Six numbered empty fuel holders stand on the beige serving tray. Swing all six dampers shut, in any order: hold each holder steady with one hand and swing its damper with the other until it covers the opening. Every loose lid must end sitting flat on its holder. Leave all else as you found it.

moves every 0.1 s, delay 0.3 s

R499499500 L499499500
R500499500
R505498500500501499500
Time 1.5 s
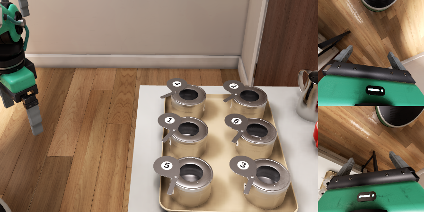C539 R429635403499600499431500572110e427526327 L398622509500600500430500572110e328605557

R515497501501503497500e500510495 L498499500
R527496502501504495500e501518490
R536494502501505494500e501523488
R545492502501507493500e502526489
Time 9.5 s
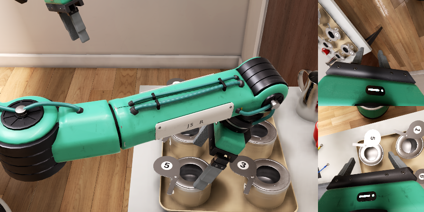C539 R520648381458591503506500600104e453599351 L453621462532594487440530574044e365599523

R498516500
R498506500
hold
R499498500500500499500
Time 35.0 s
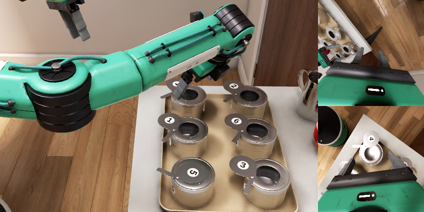C539 R522646445471590531572500569104e461597374 L453619462532594488440530575045e365594524

R499527499
R499516500
R498506500
hold
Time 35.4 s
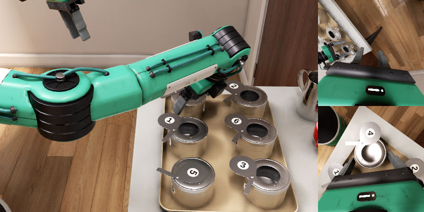C539 R522659444471591530572500569104e460602374 L453619462532594488440530575045e365594524

hold
R499498500500500500474
hold
hold
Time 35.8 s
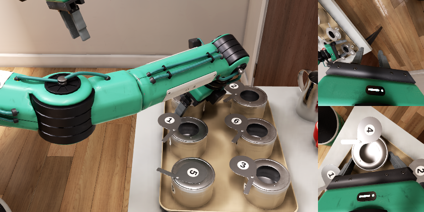C539 R522662444471591530572500569104e460604375 L453619462532594488441530575045e365594524

R498499500
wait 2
R498490500
R498478500e501491503
R498462500e500483501
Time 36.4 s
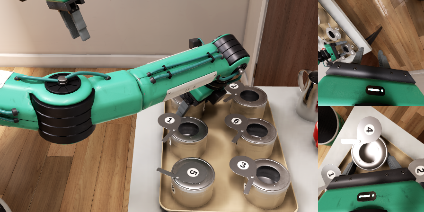C539 R522662444471591530572500569086e460604375 L453619462532594488440530575045e365594524

R494452501
R480456507500499500500
R464467514500498500500
R451482520500497500500
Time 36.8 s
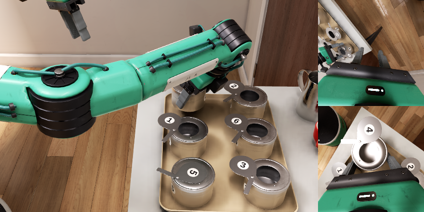C539 R522651444471591530573500569086e460600374 L453620462531594488440530575045e365594524

R444493523500497501500
R441499524500497501500e496501487
R442499523501497501500e498500492
R447498521501497501500e499501496
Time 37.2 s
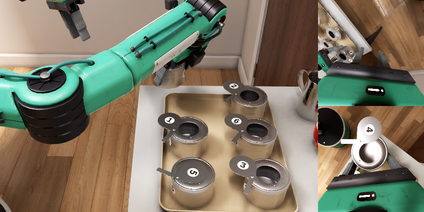C539 R505640451471591529570500571086e459596367 L453619462532594488440530575045e365594524

R456499518500497501500e500500501
R469499513
R480499508
R490499503
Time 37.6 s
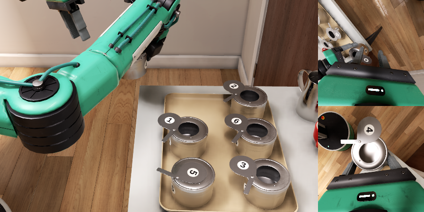C539 R482640460469591528567500574086e457596361 L453619462532594488440530575045e365594524

R496499501
hold
hold
hold
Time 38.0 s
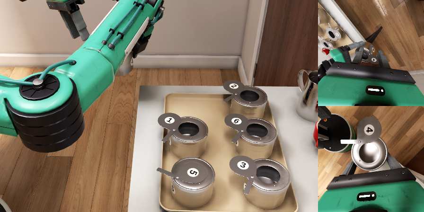C539 R475640463469591527566500575086e457595362 L453619462531594488440530575045e365594524

L500505500500500499477
L502513499
L505520498500501500500
L506523497
L505519497
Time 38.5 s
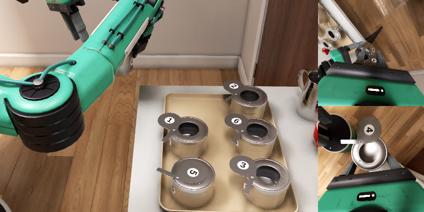C539 R475640463469591528566500575086e458595362 L454621462532594488441530575023e365595524

L503512498500500500491
L500505500
L499501500500501499500
L498499502501505499500
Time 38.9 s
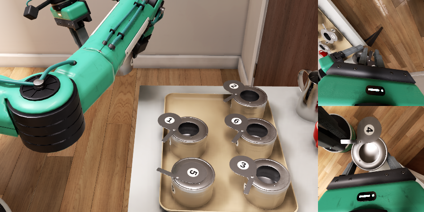C539 R475640463468591528566500575086e458595362 L457630460531594487441530575013e366600522

L496499503504511499500
L495499505507519497500e499495504
L495499506508526496500e497496507
L496499508509528496500e497498506
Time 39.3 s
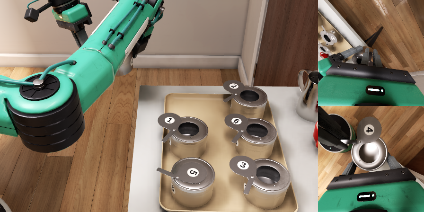C539 R475640463469591528566500575086e458595362 L457631461531594487446529579013e366601522

L496499508510528496500e498496505
L496500509510528496500
L497499510509528496497
L498498510509528497500
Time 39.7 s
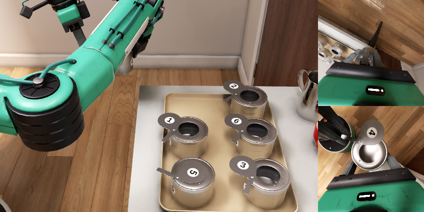C539 R475640463469591528566500575086e458595362 L455631464532594487482519596013e365600525

L499499510509529496500
L501499510509528496500
L502499510510528496500
L502499509510529496500e500495501
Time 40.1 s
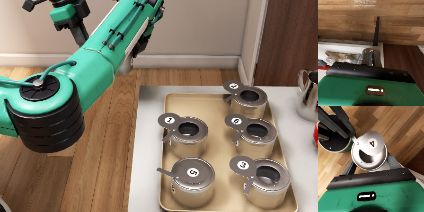C539 R475640463469591528566500575086e458596362 L455632468532594487525505597010e363598528

L503499509510528496500e501494499
L504498509510528496500e500495499
L505498508509528496500
L506498507509527496500
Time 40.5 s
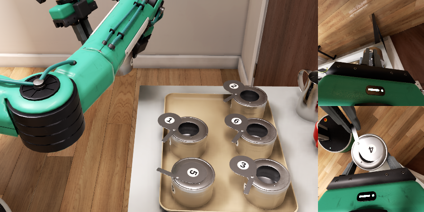C539 R475640463468591528566500575086e458596362 L456632472532594487564489576011e362597530

L505498506508525497500
L504498504506519498500
L502498502504511498500
L500499500502505498500
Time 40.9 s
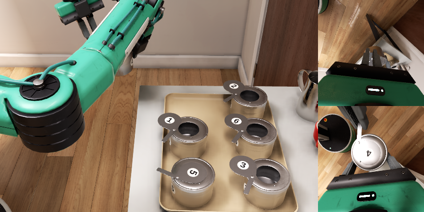C539 R475640463468591528566500575086e457595362 L460632476532594487588476542011e362595530

L499499500501502499500
hold
hold
L499499499500500500508
